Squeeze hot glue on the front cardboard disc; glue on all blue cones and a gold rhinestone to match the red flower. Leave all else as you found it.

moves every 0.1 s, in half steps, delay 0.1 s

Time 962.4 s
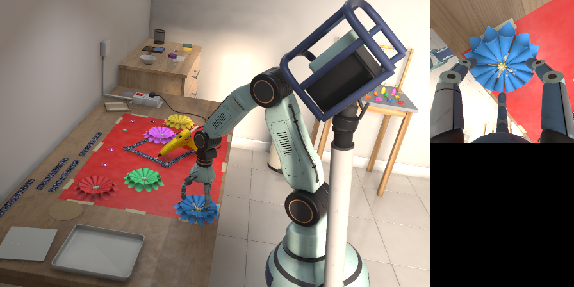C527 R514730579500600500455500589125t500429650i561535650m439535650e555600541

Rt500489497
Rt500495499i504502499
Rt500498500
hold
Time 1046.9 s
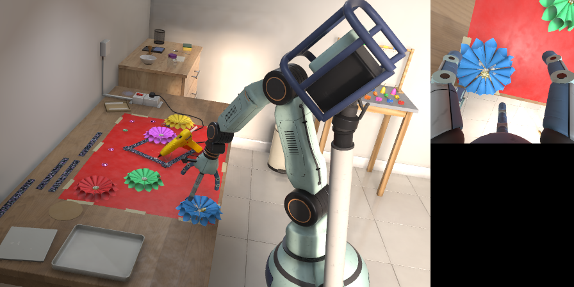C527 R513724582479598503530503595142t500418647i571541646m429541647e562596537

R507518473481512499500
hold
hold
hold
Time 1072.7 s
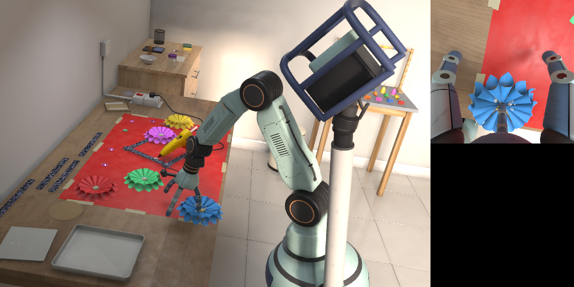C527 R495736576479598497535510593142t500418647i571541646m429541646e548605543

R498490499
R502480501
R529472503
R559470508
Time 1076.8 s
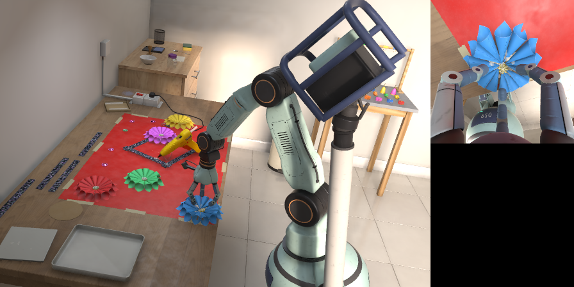C527 R518732579500600500584500555055t500464647i531518646m470518647e555600541

R500530500
R500528500
R500518500
R500508500
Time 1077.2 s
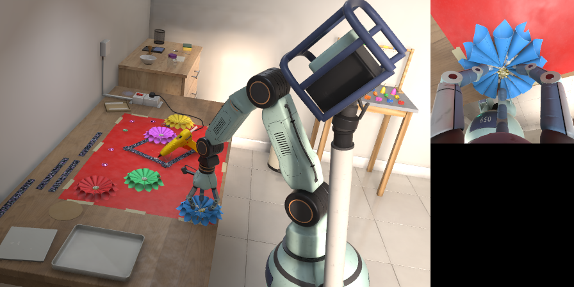C527 R518737579500600500583500555056t500464646i531518646m470518647e552602543

hold
hold
Rt500496500i503502500m496502500
Rt500493500i506503500m493504500
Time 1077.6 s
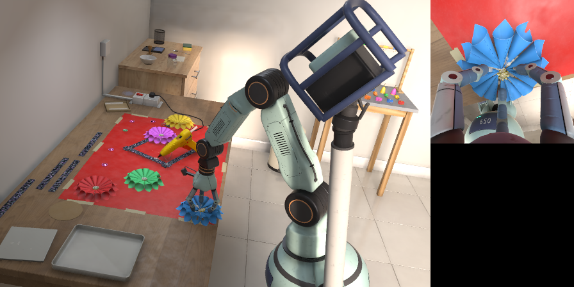C527 R518738579500600500583500555056t500464646i531518646m469518647e551603543

hold
Rt500494500m494503500
Rt500495500m495503500
Rm495503500
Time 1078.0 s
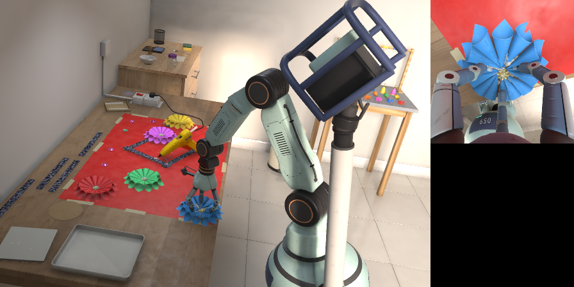C527 R518738579500600500583500555067t500458646i537521646m465520646e552602543

hold
Rt500497501m496503500
hold
Rm496502501
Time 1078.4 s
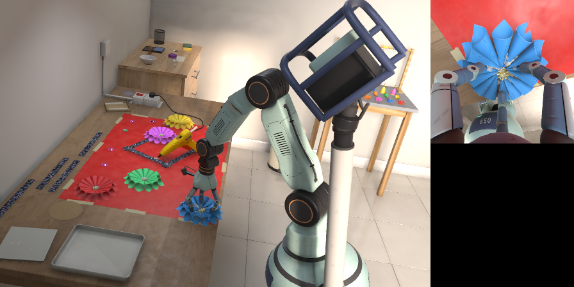C527 R518737579500600500583500555070t500457646i537521646m463521646e552602543

hold
hold
Ri505503501
hold
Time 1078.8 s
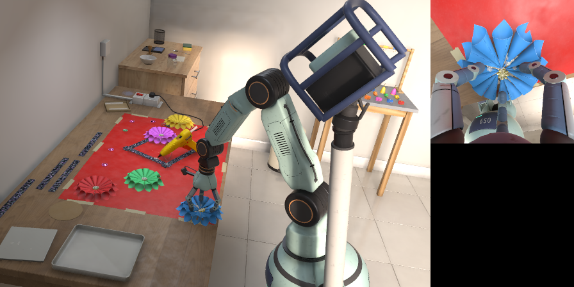C527 R518737579500600500583500555070t500457647i537521646m463522646e552602543

Ri504503500
Ri502502500
Ri503502499
hold
hold
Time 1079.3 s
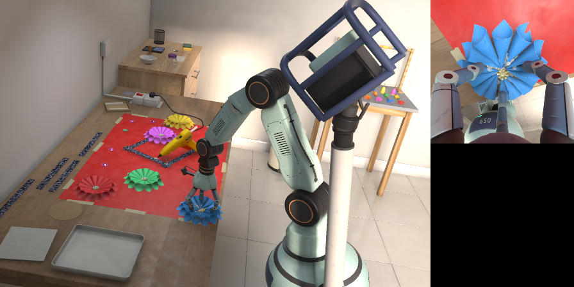C527 R518737579500600500583500555075t500457647i543525646m463522646e552602543

Ri501500500
Ri500499501
hold
Ri499499501
Ri498498501
Ri498498500
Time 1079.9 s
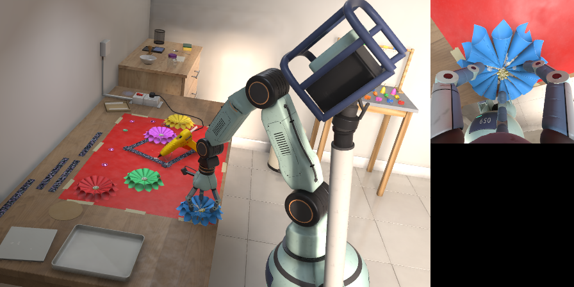C527 R518737579500600500583500555074t500456647i542524647m462522646e552602543

hold
Ri500499499
Ri501501499
Rt500505500i495498500m504498500
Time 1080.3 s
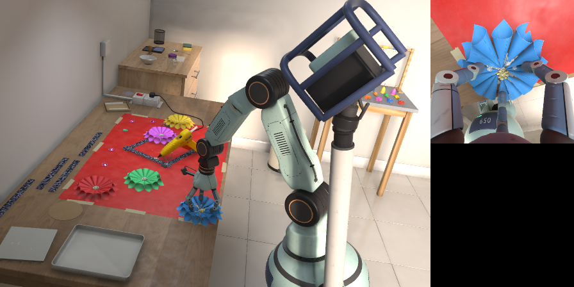C527 R518737579500600500583500555073t500456647i541523646m462522646e552602543

R500500500500492500500i495498500
R500496500500478500500t500505500
R497494503501454498500t500504500i496497500m504498500
R494498504501436498500t500502500i496497500
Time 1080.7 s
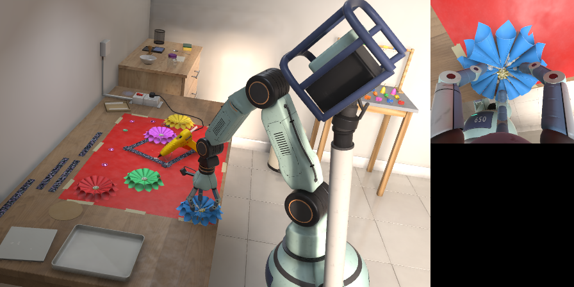C527 R517737579500600500572500569064t500462647i536521647m466520646e552602543

R495504502500446500500i499499500m501499500
R499506502500468500500t500505499i494497499m505496499
R502504501500488500500t500501500i498499500m500499500
hold
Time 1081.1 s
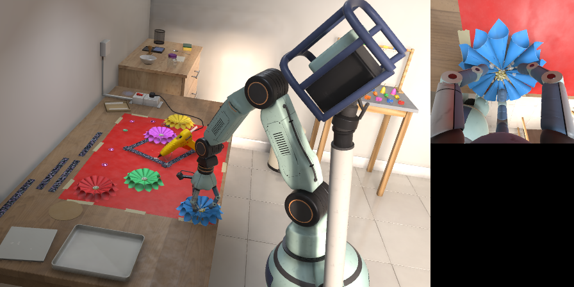C527 R517737580500600500550500586055t500465646i532518646m470517646e551603544

Rt500498500
R500500500500500500500
Rt500499500
hold
Rt500494500i505503500m495504500
Rt500492500i507504500m493505500
hold
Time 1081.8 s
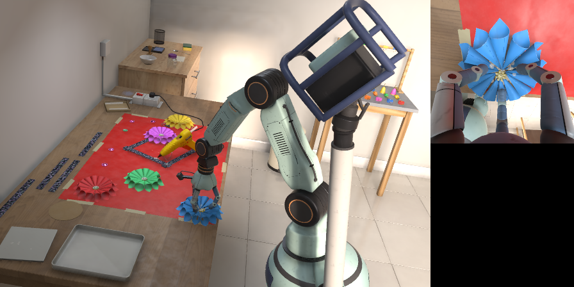C527 R517738579500600500550500586062t500461647i534519647m466519646e551603544

Rt500496500m496502500
Rt500497500
Rm498501500
Rm498501500
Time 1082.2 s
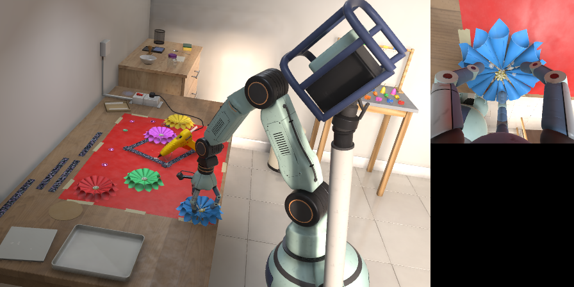C527 R517737579500600500550500586072t500456646i538522646m462522646e551603544

hold
Rm498501500
Rt500498501m498501501
hold
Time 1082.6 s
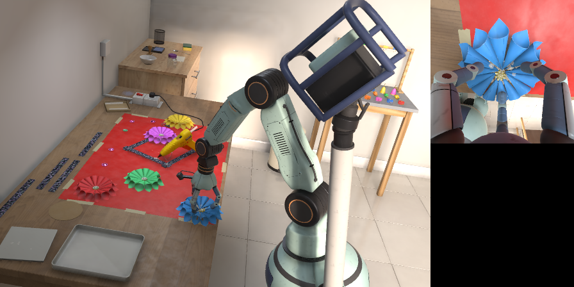C527 R517737579500600500550500586073t500455646i539522646m462522646e551603544

Rm498501501
hold
Ri506504500
hold
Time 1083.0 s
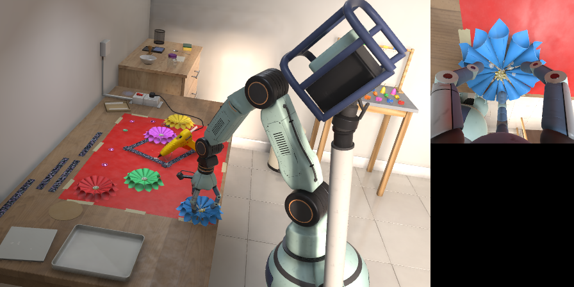C527 R517737580500600500550500586074t500455647i540523647m462522647e551603544

hold
Ri506503500
Ri507502500
Ri507502500
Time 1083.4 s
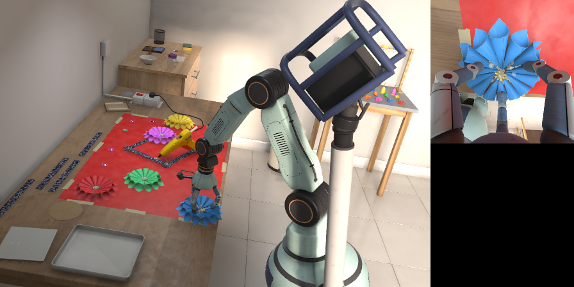C527 R517737579500600500550500586078t500455647i544526646m461522647e551603544

Ri507501500
hold
Rt500499500i505499500
Ri503498501
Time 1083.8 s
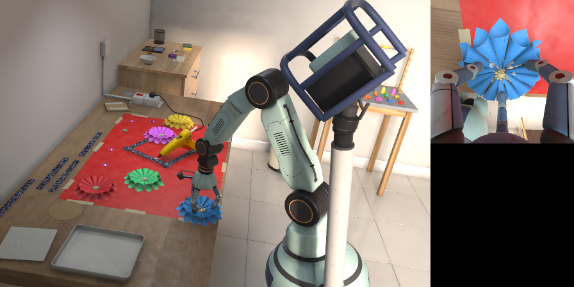C527 R517737579500600501550500586080t500455647i546527646m461522647e552603543

Ri501498501
Ri500497501
Ri500498501
Ri501498501
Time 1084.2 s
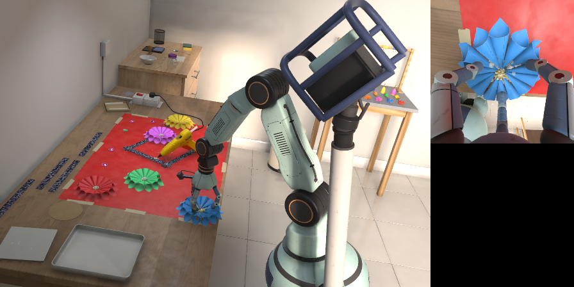C527 R517737580500600501551499586080t500454647i546526647m461522647e552602543

R498504499498498499500t500505500i494497500m505498500
R498500499498492499500i489494500
R500498500498482499500t500505500
R501496503498462499500t500506500i490494500m504497500
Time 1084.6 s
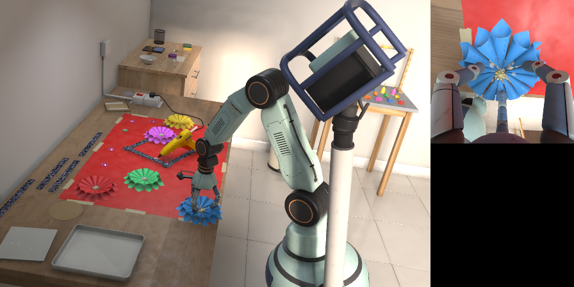C527 R517737579500600500545500590068t500458647i538522647m465521647e552602543

R500498504500446500500t500505499i498499500m505497499
R500504504500456500500i496498500m502498500
R500508500501476498500t500504499i496498499m505497499
R500504500500488500500t500500501i497499500m499500500
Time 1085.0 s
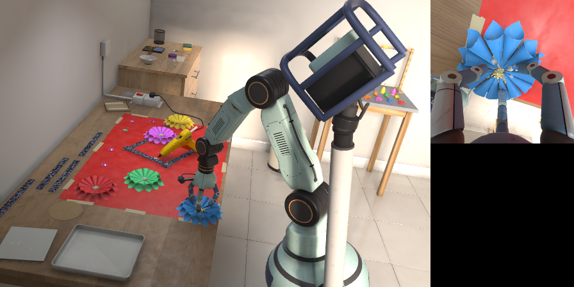C527 R517737580500600500516500599058t500464646i533519647m469518647e551603544

R500500500500496500500t500499500m499500500
hold
hold
hold
hold
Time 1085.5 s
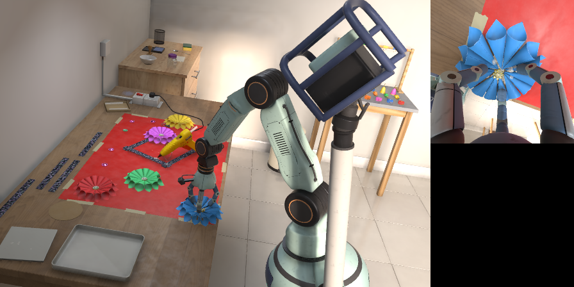C527 R517737580500600500514500599058t500463646i532519647m468518647e551603544

Rt500492500i507504500m493504500
hold
Rm494504500
Ri504502500
Ri503501500m498502500
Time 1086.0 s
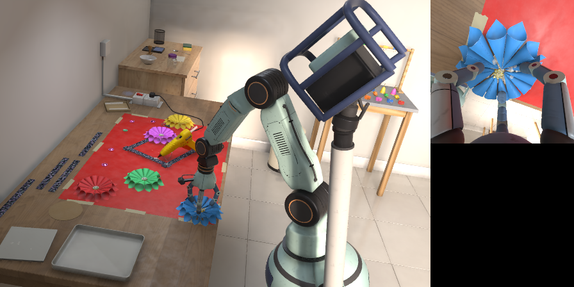C527 R517737580500600500514500599071t500456646i537522647m462522646e551603544

Ri503501500
Rt500499501m498501500
Rm498501500
Ri502501500
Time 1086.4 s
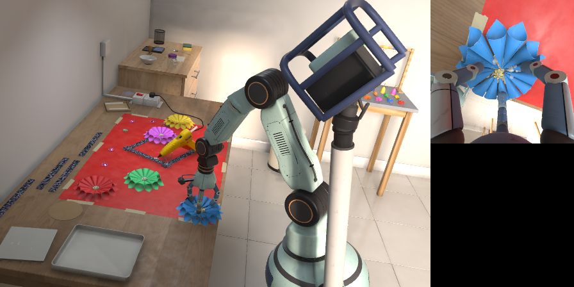C527 R517737580500600500514500599073t500456647i539522646m461522646e551603544

Rt500498500
hold
hold
hold
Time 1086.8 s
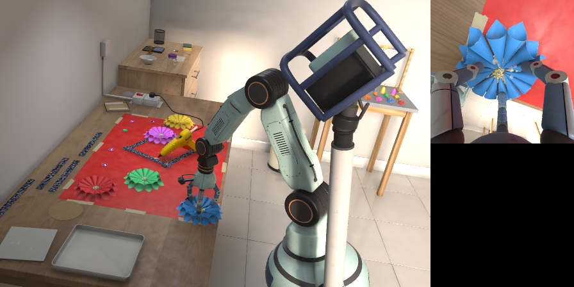C527 R517737580500600500514500599074t500455647i540522646m461523646e551603544

hold
Rm499501501
hold
hold
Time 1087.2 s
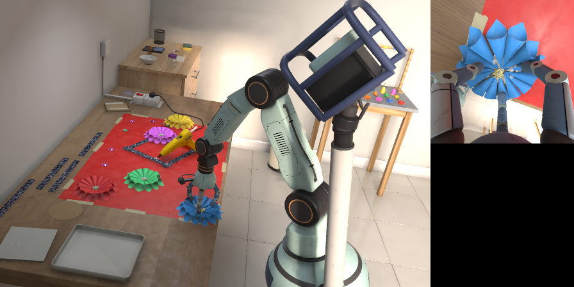C527 R517737580500600500514500599075t500455647i540523646m461523647e551603544

Ri500501501
hold
hold
Ri503502499
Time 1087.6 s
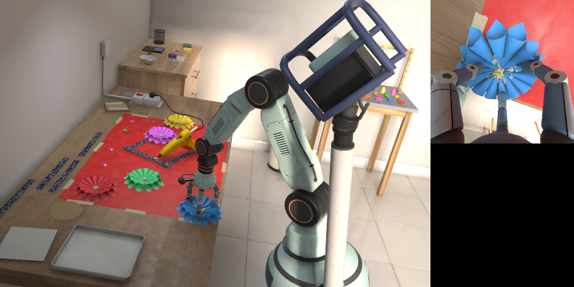C527 R517737580500600500514500599075t500454647i540523647m461523647e551603544

Rm499500500
Ri503501499
Ri504501499
Ri503501500
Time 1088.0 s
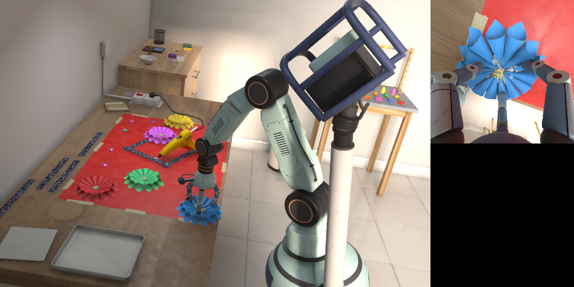C527 R517737580500600500514500599077t500454647i542524646m461523647e551603544

Ri502501501
Ri499500501
Ri497499501
Ri497499501
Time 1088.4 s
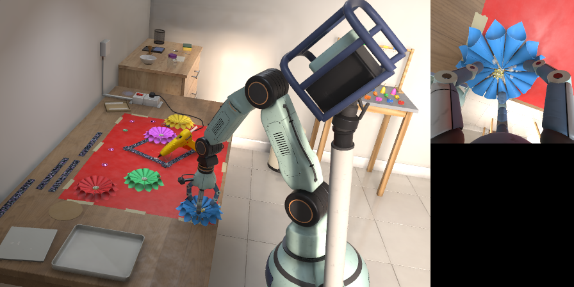C527 R517737580500600500514500599077t500454647i543524646m461522647e551603544

Ri497500501
Ri497500501
Ri498501500
Ri499501500
